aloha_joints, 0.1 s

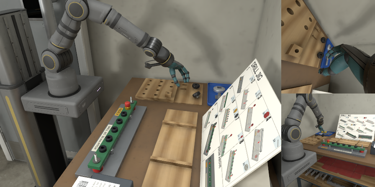R joints 7 29 18 101 37 12 -99, 593 111 100, 42 -24 -88, 49 87 0, 46, tips 13 10 105, 20 69 105, 5 69 105. Torso joints 519. Base. Camera 666 -793 534, -25 84 -48, 96 26 -4
[0.126, 0.501, 0.320, 1.755, 0.653, 0.203, -1.727, 0.57, 0.013, 0.010, 0.105, 0.020, 0.069, 0.105, 0.005, 0.069, 0.105, 0.519, 0.000, 0.000, 0.000]

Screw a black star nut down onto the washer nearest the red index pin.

[0.014, 0.695, 0.304, 1.552, 0.584, 0.080, -1.764, 0.57, 0.013, 0.010, 0.105, 0.020, 0.069, 0.105, 0.005, 0.069, 0.105, 0.519, 0.000, 0.000, 0.000]
